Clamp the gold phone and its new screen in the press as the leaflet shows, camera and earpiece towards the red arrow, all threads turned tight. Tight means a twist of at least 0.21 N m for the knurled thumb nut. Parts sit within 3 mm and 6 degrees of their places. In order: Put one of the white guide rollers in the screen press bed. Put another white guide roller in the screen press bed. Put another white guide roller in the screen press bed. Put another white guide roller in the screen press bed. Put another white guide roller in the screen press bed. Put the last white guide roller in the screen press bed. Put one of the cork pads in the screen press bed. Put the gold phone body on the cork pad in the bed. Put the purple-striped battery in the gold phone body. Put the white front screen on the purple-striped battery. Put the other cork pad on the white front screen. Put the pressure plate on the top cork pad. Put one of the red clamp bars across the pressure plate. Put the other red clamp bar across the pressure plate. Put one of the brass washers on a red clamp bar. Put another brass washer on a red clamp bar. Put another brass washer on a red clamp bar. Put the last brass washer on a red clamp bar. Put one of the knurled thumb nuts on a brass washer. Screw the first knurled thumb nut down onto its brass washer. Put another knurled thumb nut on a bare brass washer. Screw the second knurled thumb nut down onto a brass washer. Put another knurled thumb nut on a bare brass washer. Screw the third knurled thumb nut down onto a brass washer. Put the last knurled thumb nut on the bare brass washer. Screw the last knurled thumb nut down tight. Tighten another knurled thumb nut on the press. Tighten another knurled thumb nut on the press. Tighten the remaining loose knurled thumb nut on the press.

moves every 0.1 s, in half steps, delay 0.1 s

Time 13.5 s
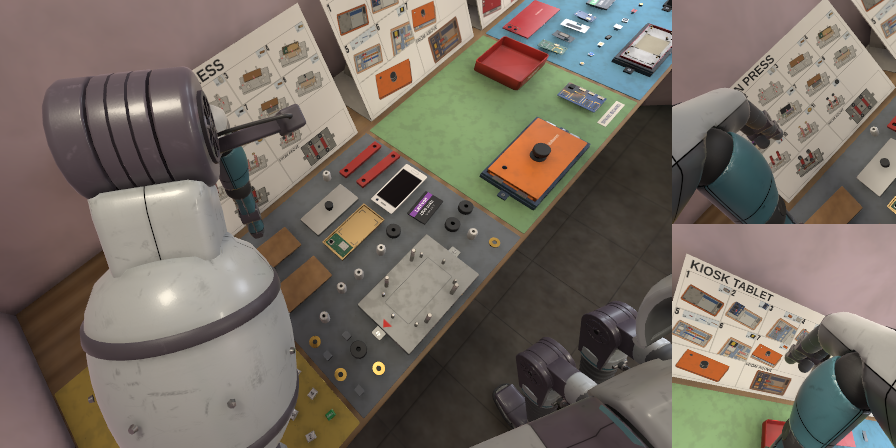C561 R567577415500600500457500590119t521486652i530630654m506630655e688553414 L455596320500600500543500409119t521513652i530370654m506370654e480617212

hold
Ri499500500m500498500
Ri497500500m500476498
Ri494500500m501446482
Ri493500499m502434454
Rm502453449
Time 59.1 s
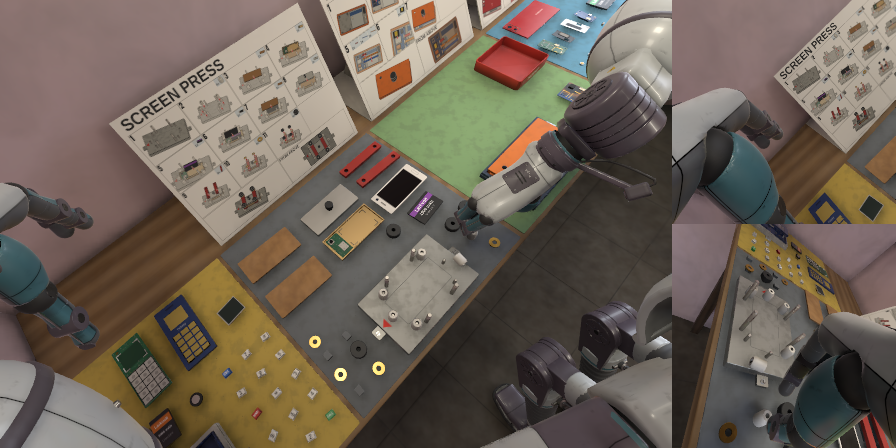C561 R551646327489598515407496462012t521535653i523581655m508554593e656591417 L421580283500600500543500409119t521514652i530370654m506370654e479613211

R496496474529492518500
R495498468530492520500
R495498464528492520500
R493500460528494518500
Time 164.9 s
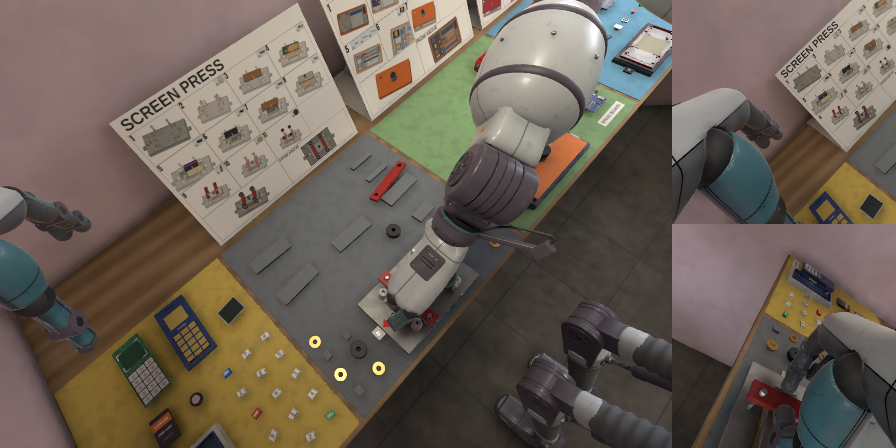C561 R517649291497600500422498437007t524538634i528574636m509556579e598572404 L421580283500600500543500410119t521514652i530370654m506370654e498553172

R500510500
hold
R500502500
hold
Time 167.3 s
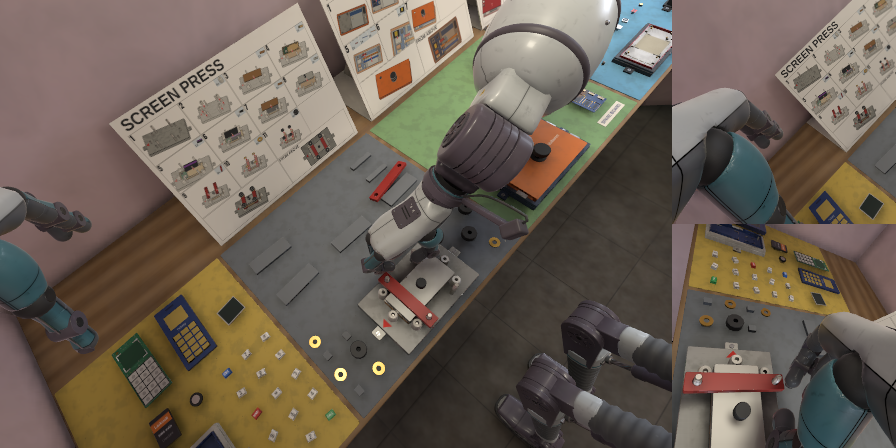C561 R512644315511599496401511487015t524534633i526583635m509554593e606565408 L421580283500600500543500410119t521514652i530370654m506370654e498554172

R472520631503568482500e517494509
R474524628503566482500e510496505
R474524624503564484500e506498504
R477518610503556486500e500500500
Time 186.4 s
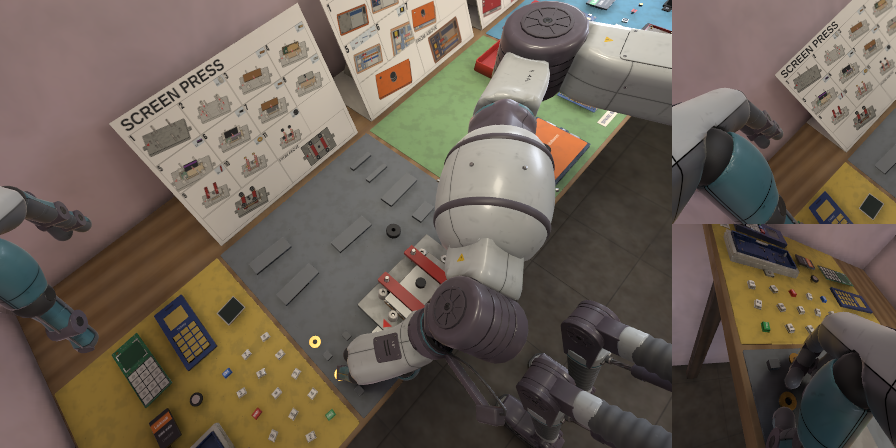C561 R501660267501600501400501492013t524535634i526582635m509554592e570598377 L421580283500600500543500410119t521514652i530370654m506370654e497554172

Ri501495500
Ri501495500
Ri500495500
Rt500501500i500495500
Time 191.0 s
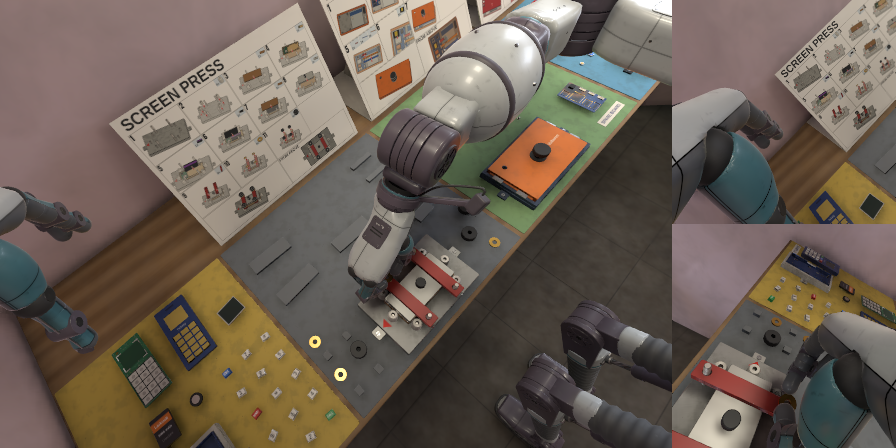C561 R506647303513599498427508432004t525539634i527573635m509555584e596599404 L421580283500600500543500410119t521514652i530370654m506370654e497554172

R502512500
R500512500
R500510500
hold
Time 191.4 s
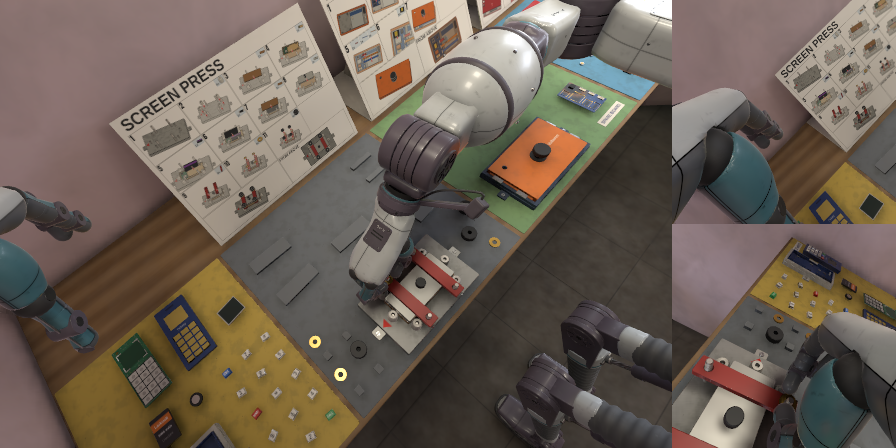C561 R506650303512599498427508432004t525540634i527573635m509555584e596601404 L421580283500600500543500410119t521514652i530370654m506370654e497554172

hold
Rm500500501
Rt500501499i500499499
Rt500499500i500501500m500500499
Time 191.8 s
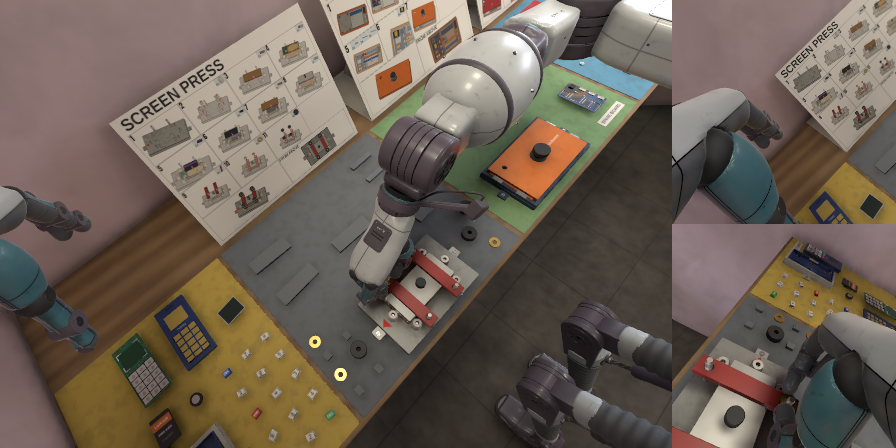C561 R506650303512599498427508432004t525540634i527573635m509555585e596601404 L421580283500600500543500410119t521514652i530370654m506370654e497554172

Rm500500499
Rt500499500i500501500
Rt500498500i500501500
Rt500498500i500502500
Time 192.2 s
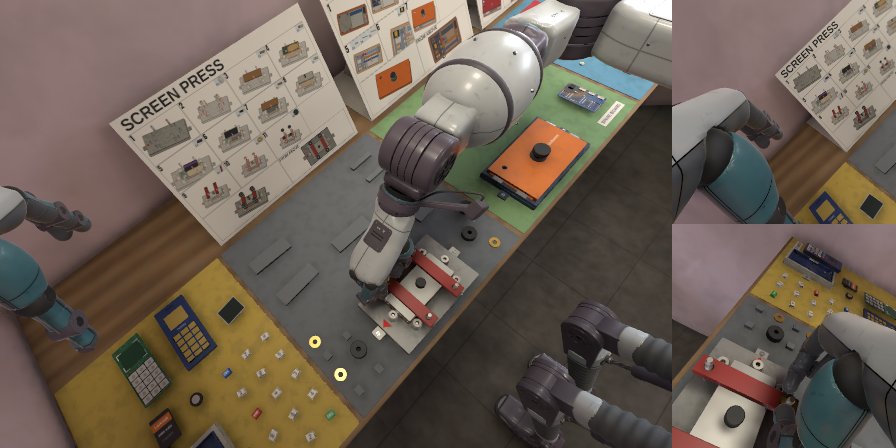C561 R506650303512599498427508432006t525539634i527574635m509555584e596601404 L421580283500600500543500410119t521514652i530370654m506370654e497554172

Rt500495500i499506500m500500503
Rt500497500m500500506
Rm500500507
Rt500501499
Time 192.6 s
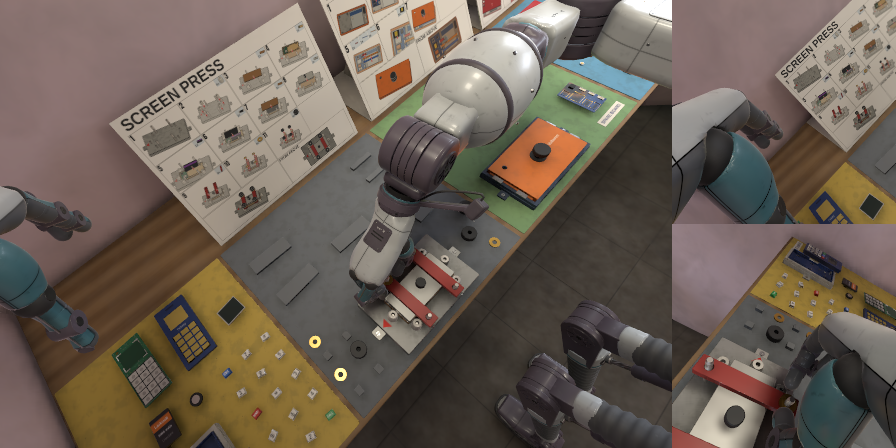C561 R506650303512599498427508432012t525535634i526580635m509554588e596601404 L421580283500600500543500410119t521514652i530370654m506370654e497554172

R500488500t500500499i500501500m499500503
R500472500500498500500i500501500
R516466505498490502500m500500501
R541476515498476504500e530498522
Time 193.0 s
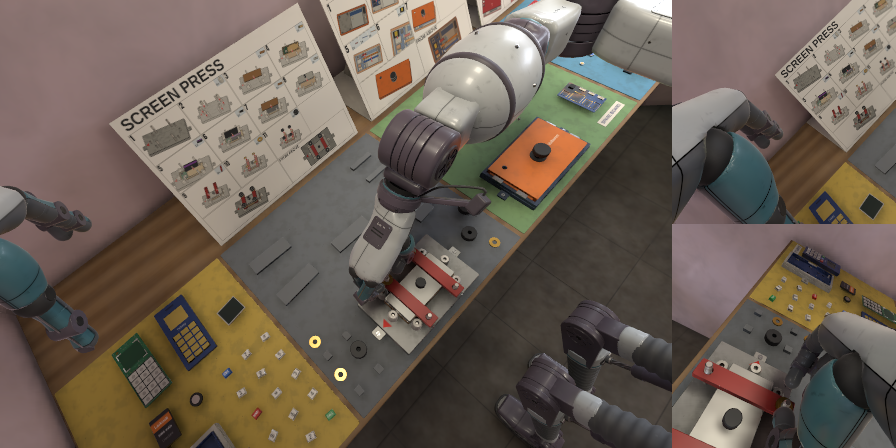C561 R507646303512599498428508431013t525535633i526581635m508554592e596600404 L421580283500600500543500410119t521514652i530370654m506370654e497554172

R571494530498470504500e555508538
R594506541498472504500e576518548
R608514544498472504500e588526551
R612516545498468506500e596528549
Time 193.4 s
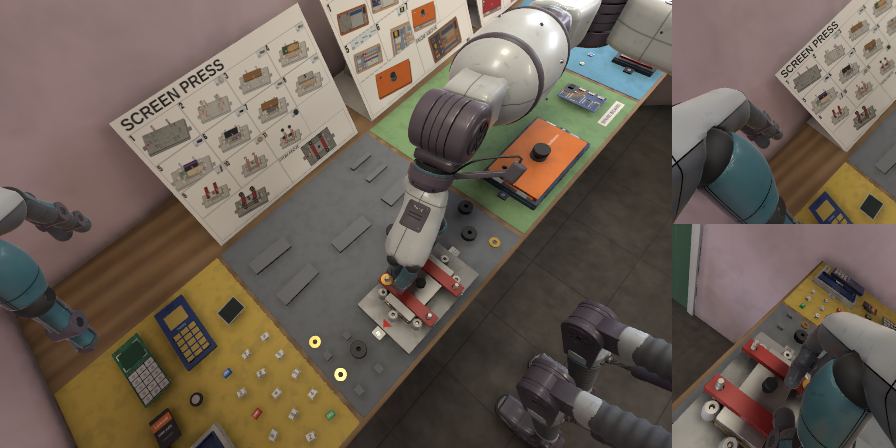C561 R522645309508600500442504419013t525535633i526581635m509554592e607601411 L421580283500600500543500410119t521514652i530370654m506370654e497554172

R612520543498466504500e596526543
R612522543498468504500
R606522544498470502500
R602522542500472502500
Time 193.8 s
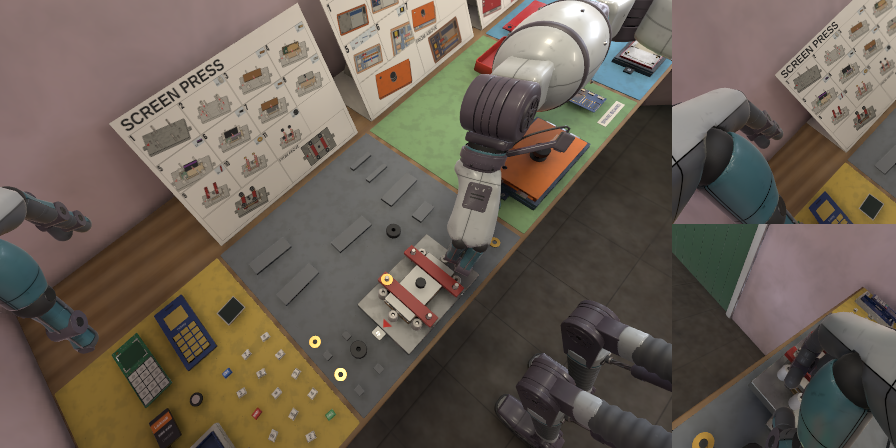C561 R545649318502600500462501407013t525535633i526581635m509554592e628607421 L421580283500600500543500410119t521514652i530370654m506370654e497554172

R583524534500474502500e578518518
R556526522498474502500e551516510
R529522512500480500500
R510512505500490498500
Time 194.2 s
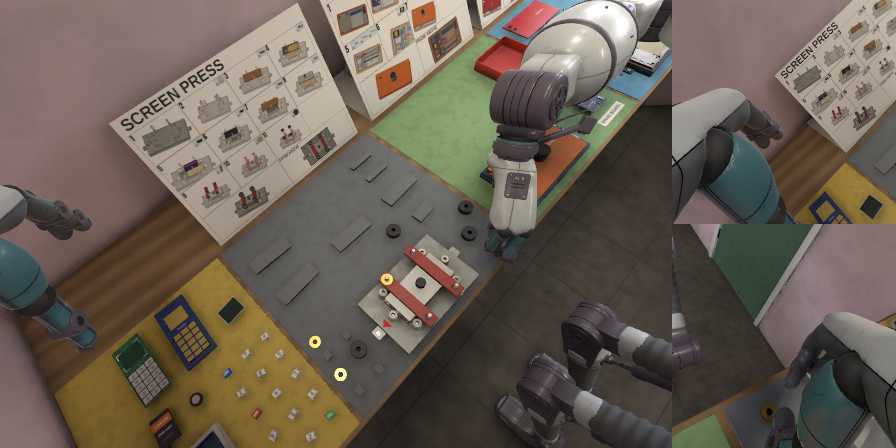C561 R561655324499600500481499402013t525535633i526581635m509554592e645613425 L421580283500600500543500410119t521514652i530370654m506370654e497554172

hold
R500500500
hold
R500510500
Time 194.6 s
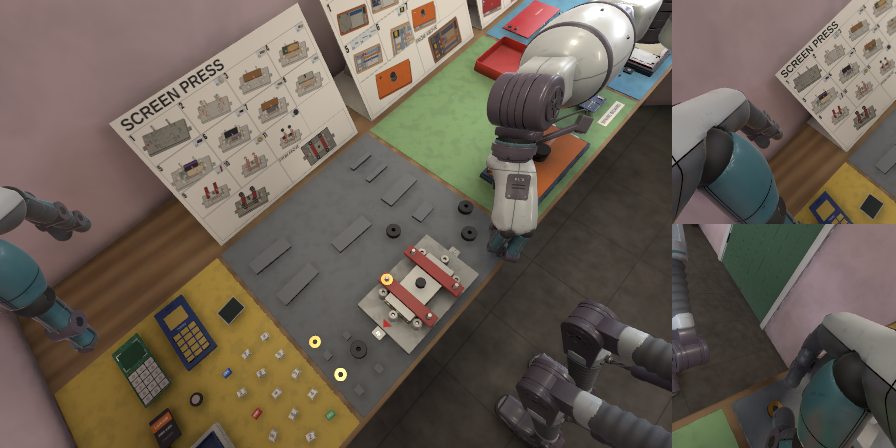C561 R561655324500600499483499402013t525535633i526581635m509554592e645613425 L421580283500600500543500410119t521514652i530370654m506370654e497554172

R500524500502500500500
R500534500
R500534500
R502524500
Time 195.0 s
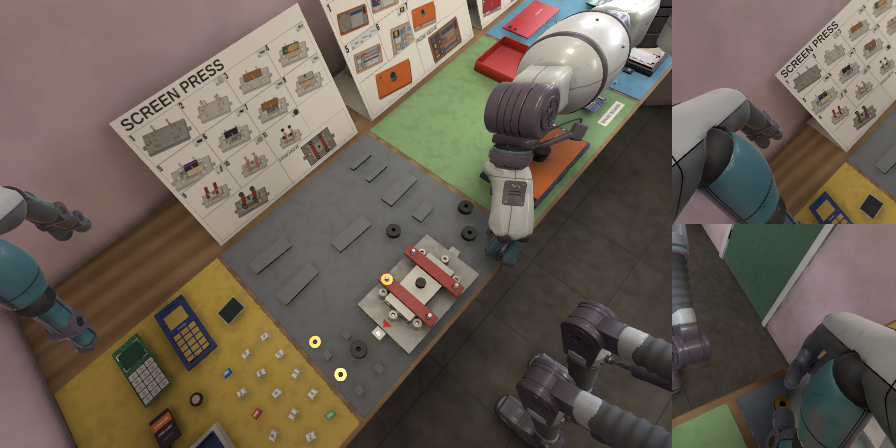C561 R561660325500600500483500402013t525535633i526581635m509554592e645615425 L421580283500600500543500410119t521514652i530370654m506370654e497554173

hold
hold
Rt499502500i500498500
Rt499505500i500495500
hold
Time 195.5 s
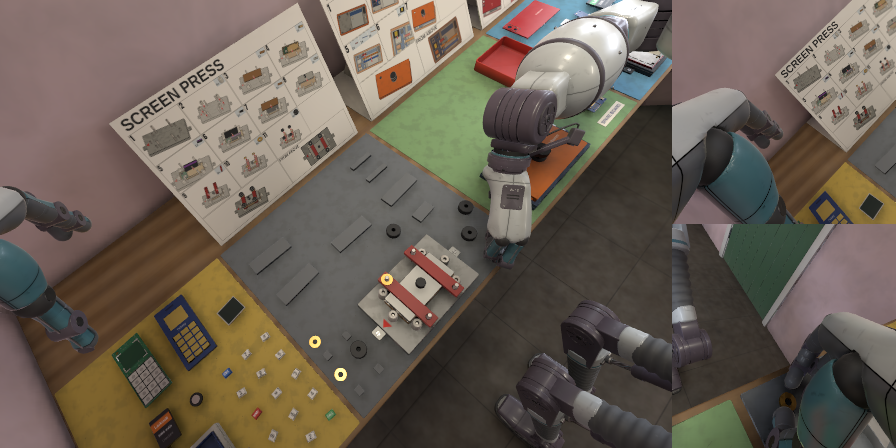C561 R561662324500600500483500402012t524535633i526581635m509554592e646617424 L421580283500600500543500410119t521514652i530370654m506370654e497554173

Ri500496500
Ri500496501
Ri500496501
Rt501498500i500501500
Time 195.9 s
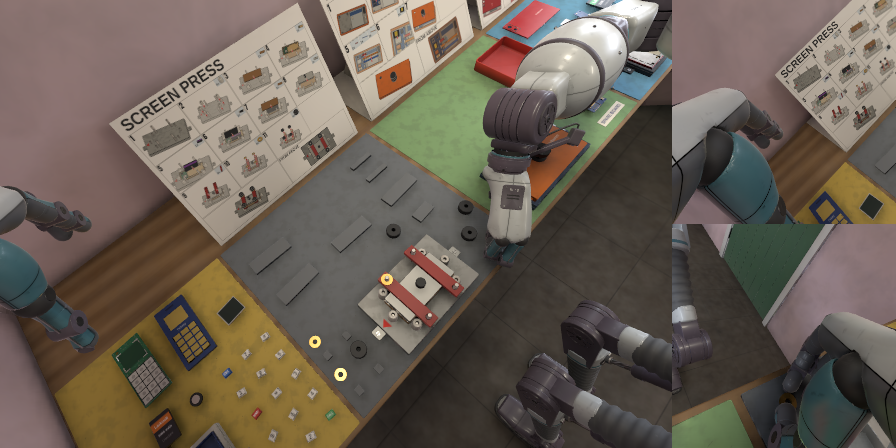C561 R561662324500600500483500402005t524540633i527576635m509554592e646617424 L421580283500600500543500410119t521514652i530370654m506370654e497554173

Rt501501499i500499499m500500499
Rt501504499i501496499m500499496
Rt500504499
R500502500m500500496
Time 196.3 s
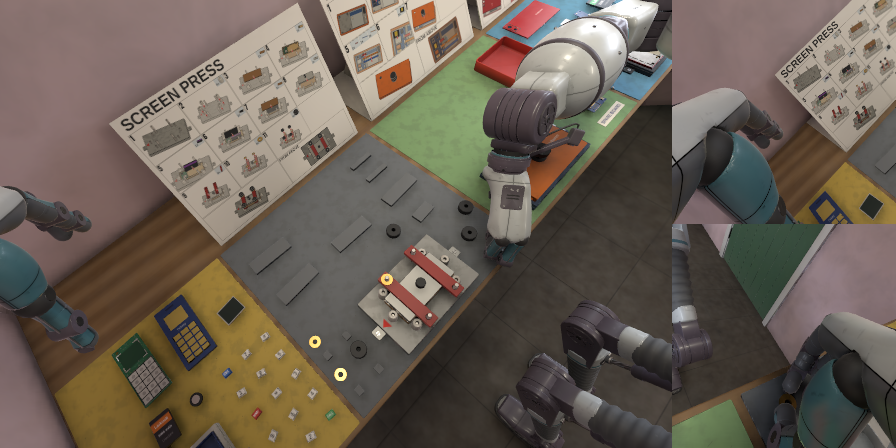C561 R561662325500600500483500402005t524539633i527575635m509554591e646617424 L421580283500600500543500410119t521514652i530370654m506370654e497554173

Rm500500496
Rm500500496
R500498500m500500496
R500482500
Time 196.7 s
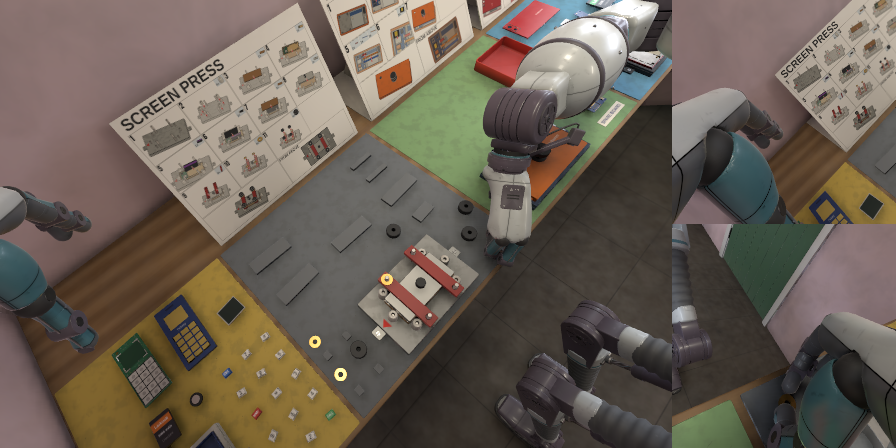C561 R561662324500600500483500402005t524539633i527574635m509554585e646617424 L421580283500600500543500410119t521514652i530370654m506370654e497554173

R498462496500504500500i500497498m500501497e494474504
R487440485500520500500e486460505
R472432470500534500500e474458502
R448444448500538500500e441462493
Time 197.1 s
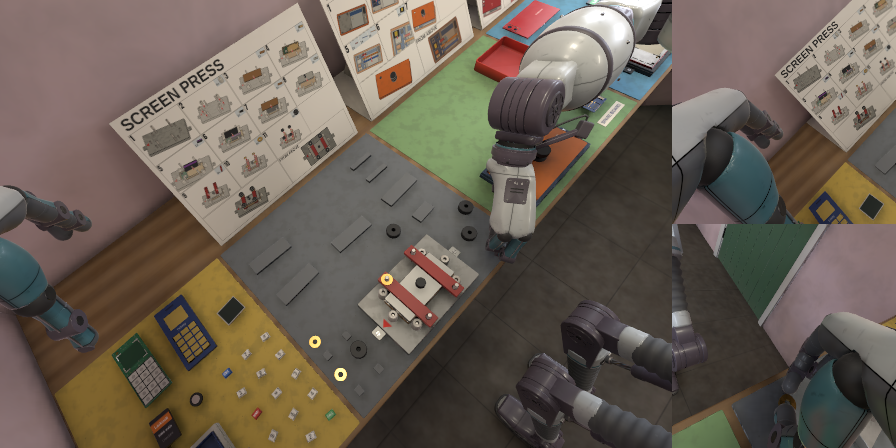C561 R560655323500600500477500403005t524539633i527574635m509555582e644612425 L421580283500600500543500410119t521514652i530370654m506370654e497554173

R430460429500538500500e410466479
R419476418500538500500e395474470
R415484416500538502500e393478462
R417488416498536502500e392482454
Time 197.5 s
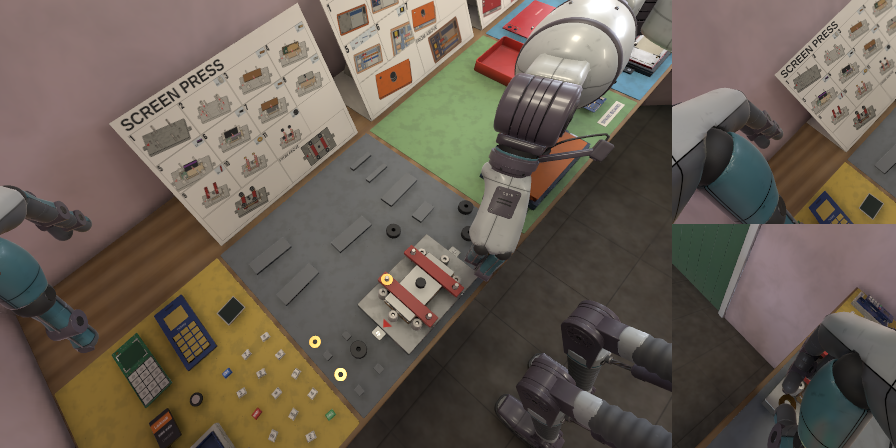C561 R547645310501600501451501413005t524539633i527574635m509555581e627604421 L421580283500600500543500410119t521514652i530370654m506370654e497554173

R419488416498534504500e393484446
R421492420498532504500e401490444
R428498427500530504500
R452510450500528502500
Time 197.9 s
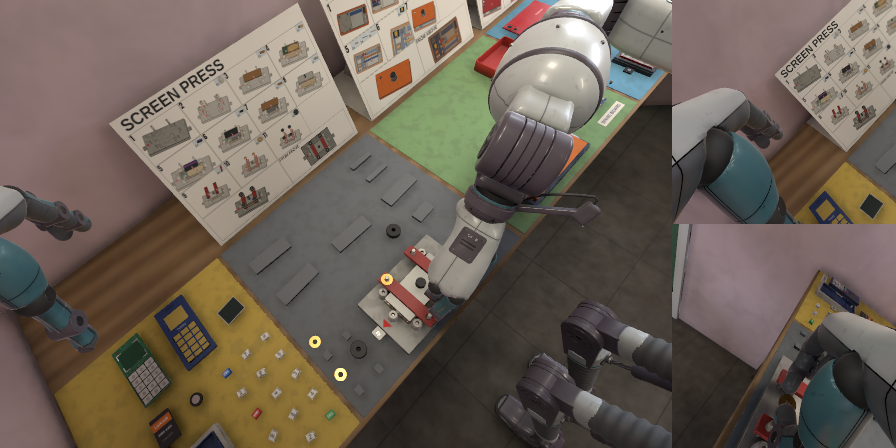C561 R528643291501600500429501430005t524539633i527574635m509555581e600600407 L421580283500600500543500410119t521514652i530370654m506370654e497554173

R474518474498524502500
R491514493
R500506498500504504500
hold
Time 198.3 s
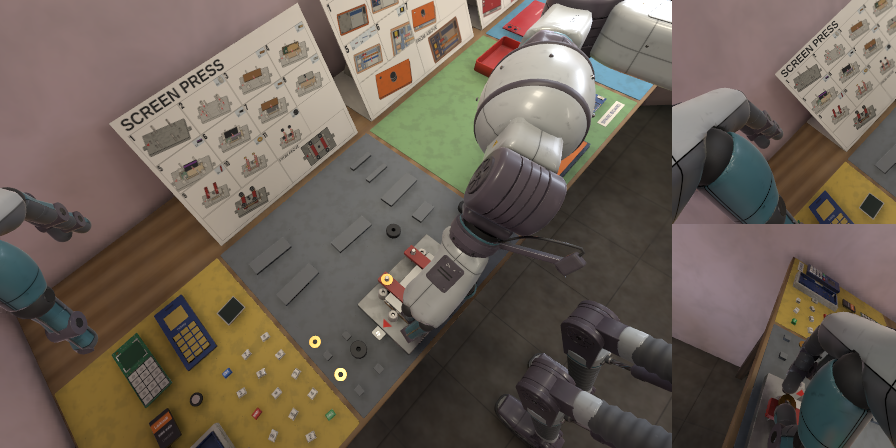C561 R523645286501600499420500440005t524539633i527574635m509555581e596602404 L421580283500600500543500410119t521514652i530370654m506370654e497554172

hold
hold
hold
R498504500
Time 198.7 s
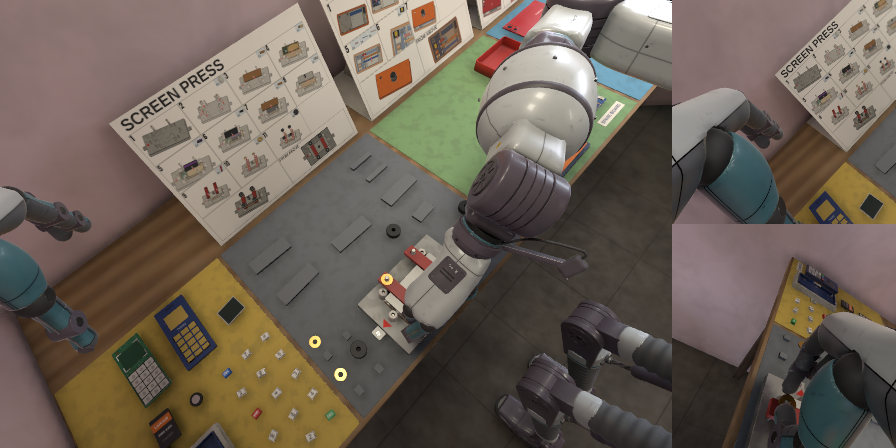C561 R523645286499600500420500440005t524539633i527574635m509555581e596602404 L421580283500600500543500410119t521514652i530370654m506370654e497554172

R496508500502500498500
R496512500
R498512500
R500512500
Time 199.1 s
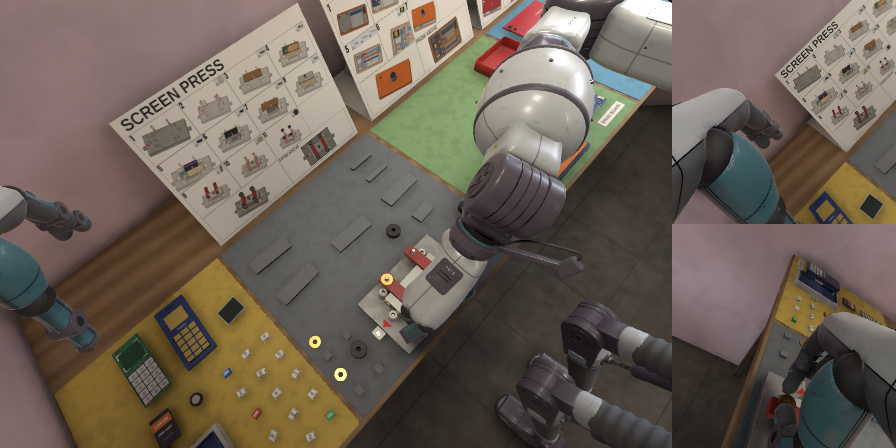C561 R522647286500600501420501440005t524539633i527574635m509555581e595602404 L421580283500600500543500410119t521514652i530370654m506370654e497554173

R500500500
hold
hold
hold
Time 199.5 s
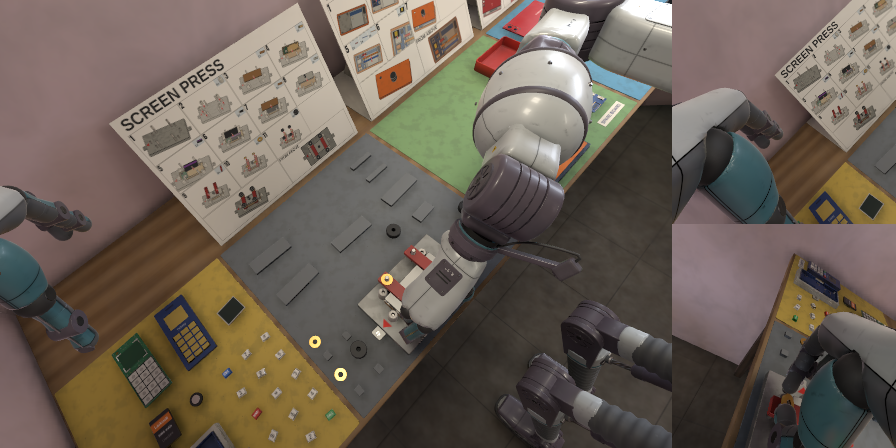C561 R522647286500600501420501440005t524539633i527574635m509555581e595603403 L421580283500600500543500410119t521514652i530370654m506370654e497554173

hold
hold
hold
R502500500
R502502498502500500500
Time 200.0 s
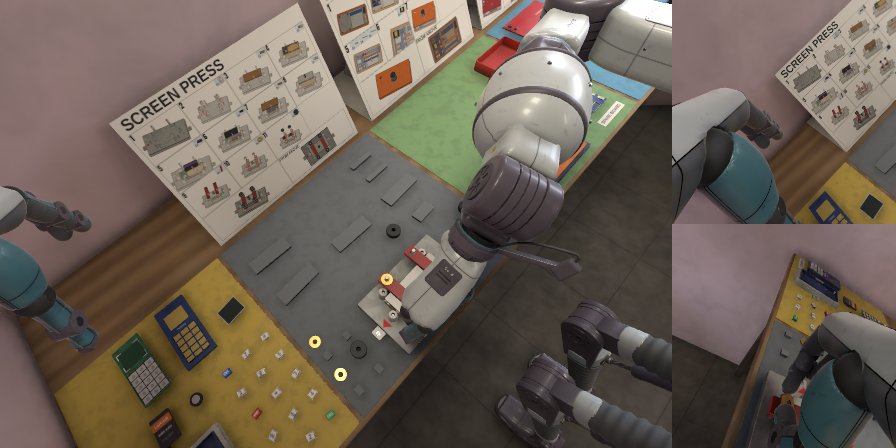C561 R522647286500600501420501440005t524539633i527574635m509555581e595603403 L421580283500600500543500410119t521514652i530370654m506370654e497554172

R502506498
R500510500
R500512500
R500510500
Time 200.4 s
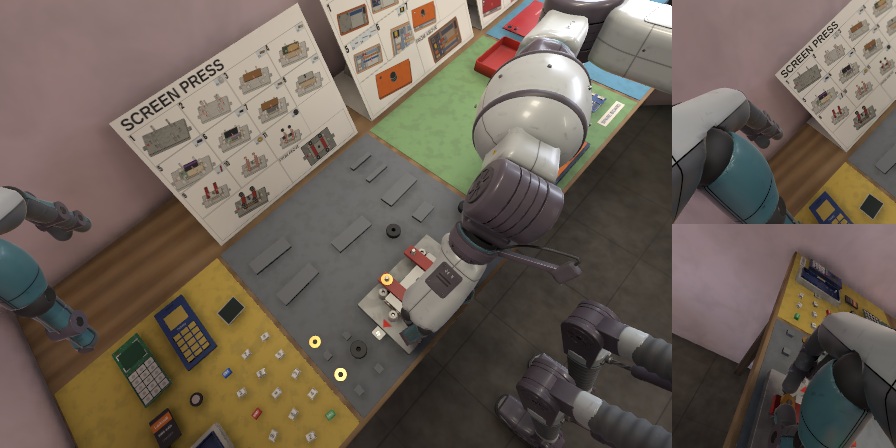C561 R522649286500600502420501440005t524539633i527574635m509555581e595604403 L421580283500600500543500410119t521514652i530370654m506370654e497554172

hold
hold
hold
Rt501502499i500499499
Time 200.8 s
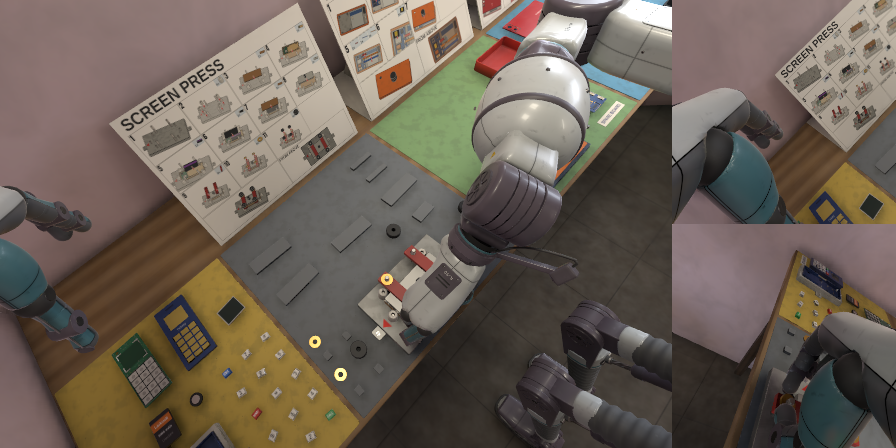C561 R522650286500600502420501440005t524539633i527574635m509555581e595604403 L421580283500600500543500410119t521514652i530370654m506370654e497554172

Rt500499500i500499500
Ri500501500
hold
Rt500498500i500503500m500500501
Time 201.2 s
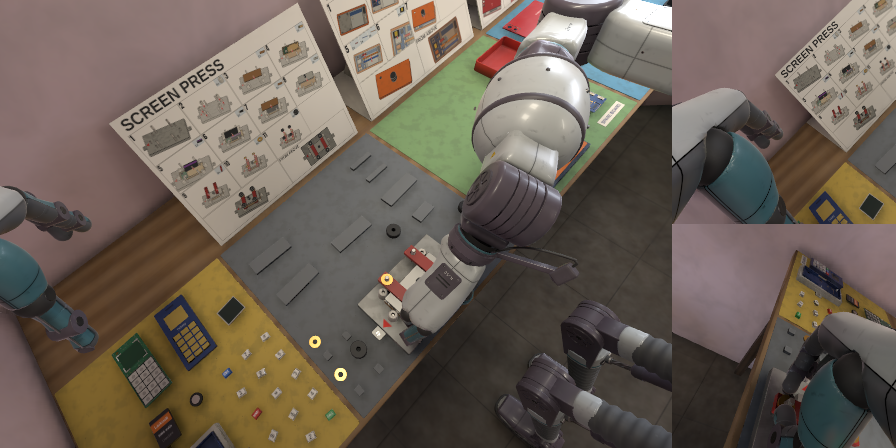C561 R522650286500600502420501440006t524538633i527574635m509555581e595604403 L421580283500600500543500410119t521514652i530370654m506370654e497554172

Rt500496500i499506500m500499505
Rt500497500m500500507
Rt500499500m500500507
Rm500500506
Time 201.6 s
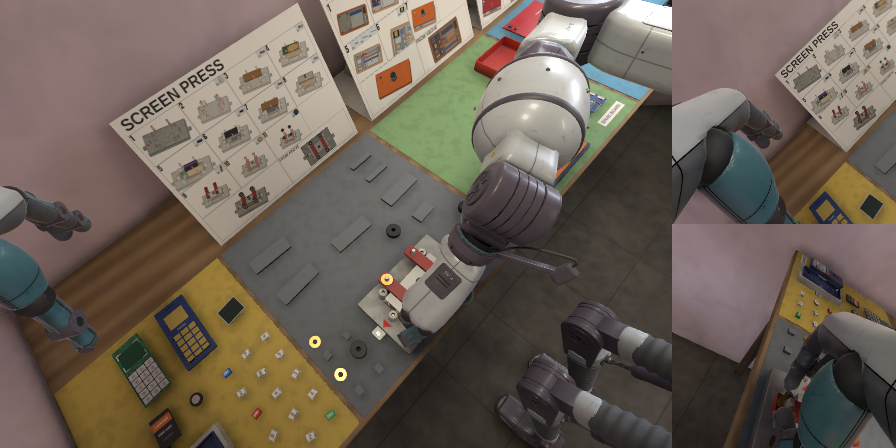C561 R522650286500600502420501440012t524535633i526580635m509554587e595604403 L421580283500600500543500410119t521514652i530370654m506370654e497554172

hold
R500490500t500499500i500501500m500500503
R500472500
R486466497
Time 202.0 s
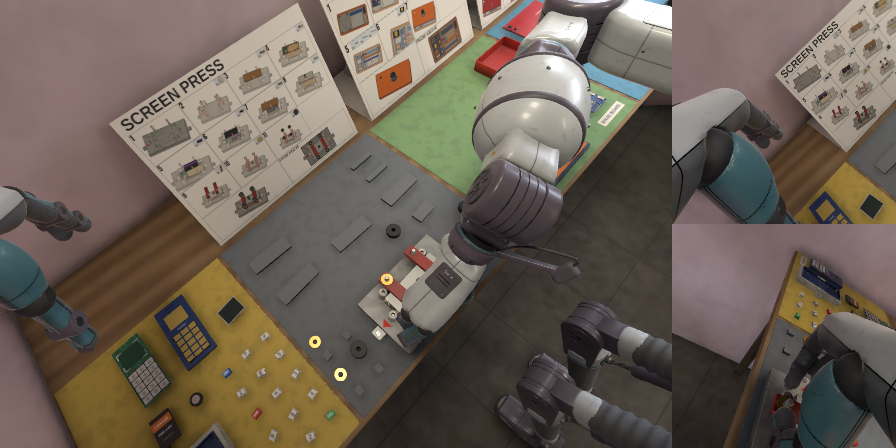C561 R522648286501600502420501440012t524535633i526581635m509554592e595604403 L421580283500600500543500410119t521514652i530370654m506370654e497554172

R461476493500498500500
R429494490
R401510486498496500500e455502459
R382520483e446506448
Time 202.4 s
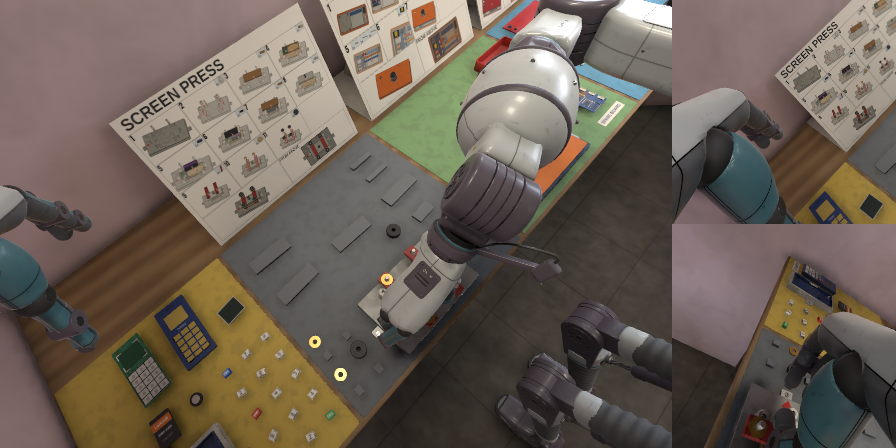C561 R512645284501600501421501439013t524535633i526581635m509554593e591601400 L421580283500600500543500410119t521514652i530370654m506370654e497554173

R374522482500498502500e443508442
R376524482500498502500e443516436
R380524481498498504500e447518434
R399528486498498504500e457518443
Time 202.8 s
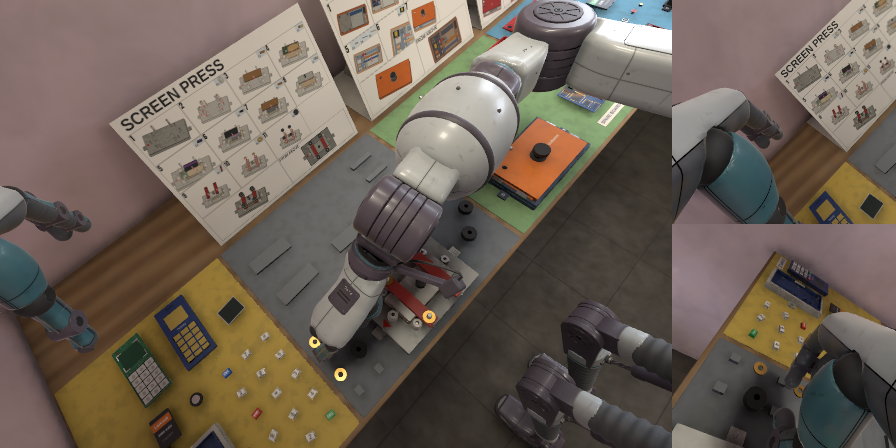C561 R487649280502600501422502437013t524535633i526581635m509554593e579603388 L421580283500600500543500410119t521514652i530370654m506370654e497554173

R427530492
R459526495
R484512497
R496502500500498502500
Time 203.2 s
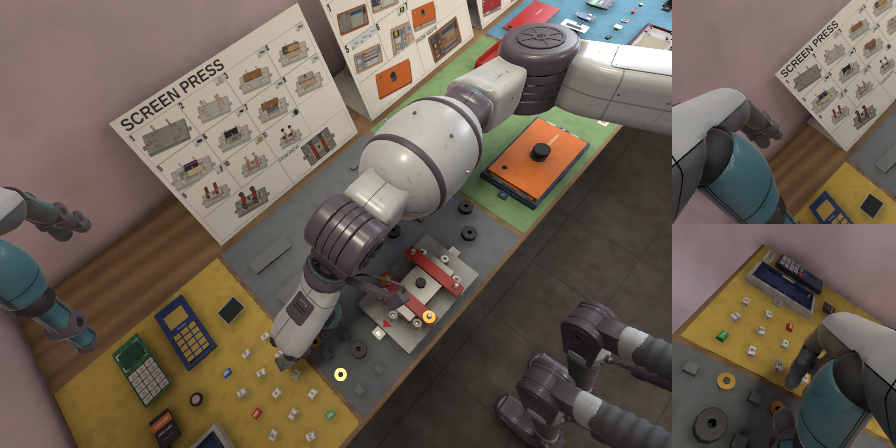C561 R473655279501600500423501436013t524535633i526582635m509554593e572606378 L421580283500600500543500410119t521514652i530370654m506370654e497554173

hold
hold
hold
R498516500500502500500
R498532500
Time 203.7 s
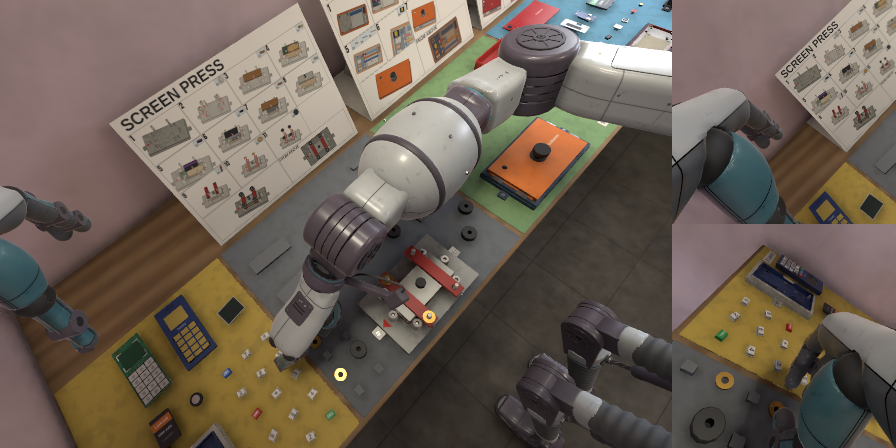C561 R473655279500600500423500436013t524535633i526581635m509554593e572607378 L421580283500600500543500410119t521514652i530370654m506370654e497554173

R500538500
R500532500
R498520502500500502500
R500508500
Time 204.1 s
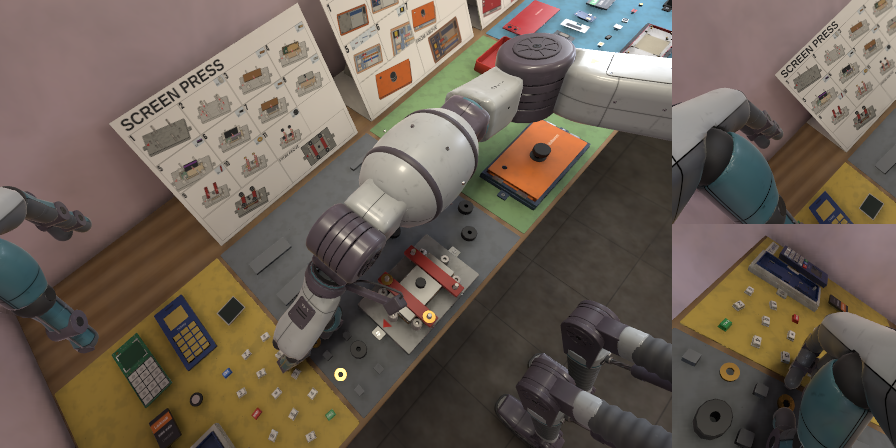C561 R473661279500600500423501436013t524535633i526581635m509554593e572611377 L421580283500600500543500410119t521514652i530370654m506370654e497554172

hold
Rt500502500i500499501
Rt500505500i500496501
hold
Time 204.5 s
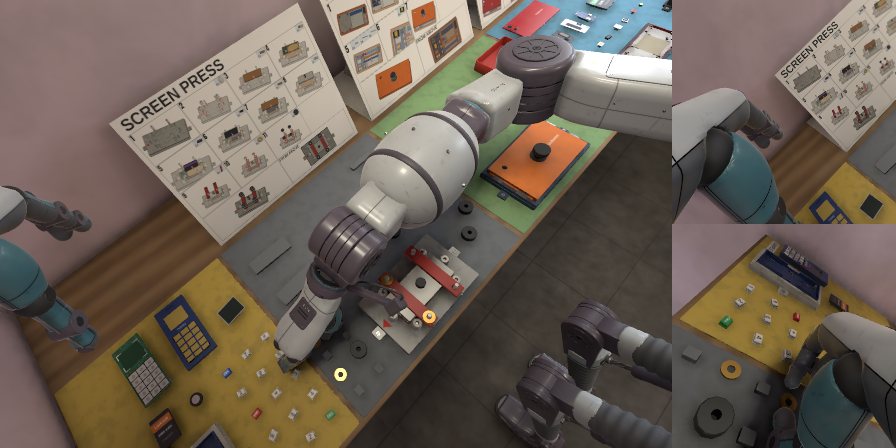C561 R473662279499600500423500436013t524535633i526581634m509554593e572611377 L421580283500600500543500410119t521514652i530370654m506370654e497554172

Ri500496501
Ri500496501
Rt500501500i500496501
Rt500502500i500495500
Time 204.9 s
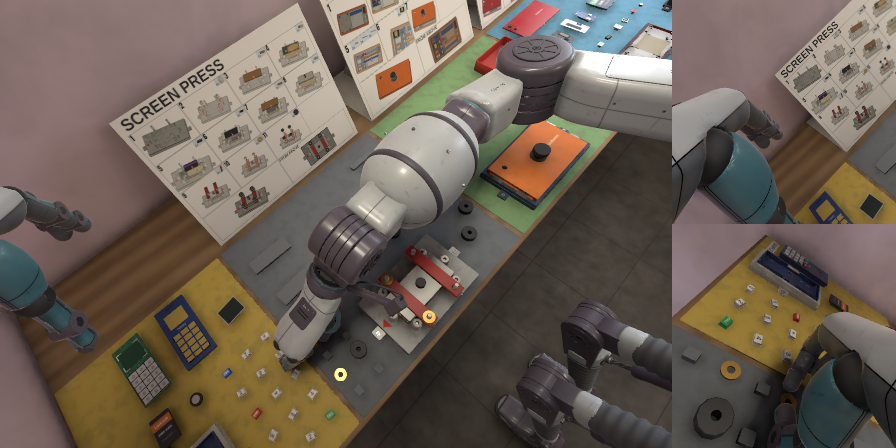C561 R473662278499600500423500436005t524540633i526576635m509554593e572611377 L421580283500600500543500410119t521514652i530370654m506370654e497554172

Rt500500499i500499499
Rt501502498i501498498m500500497
Rm500499496
Rt500504499i500497500m500499496
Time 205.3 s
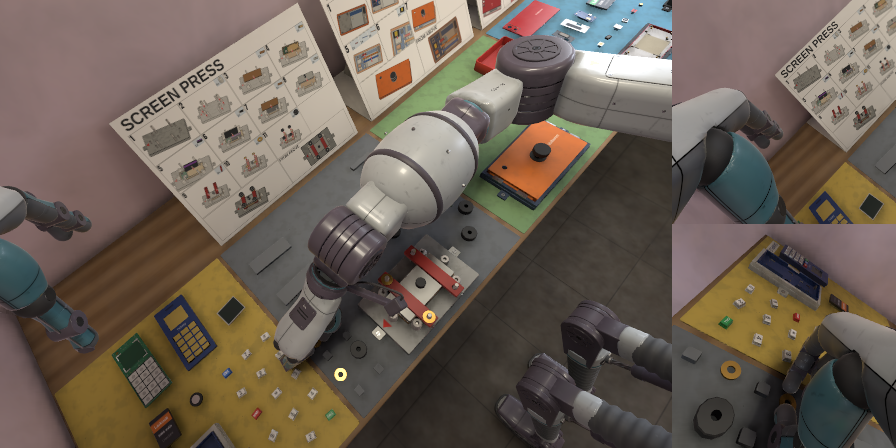C561 R473662279499600500423500436005t524539633i527575634m509554592e572611377 L421580283500600500543500410119t521514652i530370654m506370654e497554173

Rt500504499m500500496
Rm500500496
Rm500500496
Rm500500496
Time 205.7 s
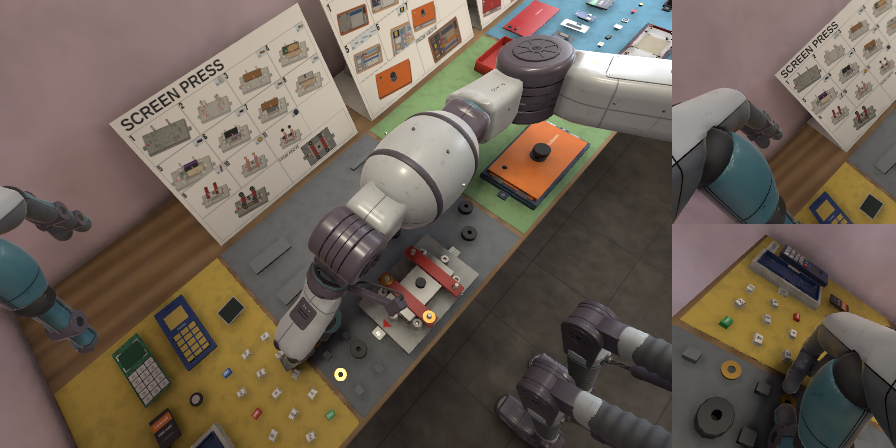C561 R473662279499600500423500436005t524539633i527574635m509554587e572611377 L421580283500600500543500410119t521514652i530370654m506370654e497554173

R500500502
R500482502m500501497
R502462504e501474508
R517438515i501496498m500501498e510462523
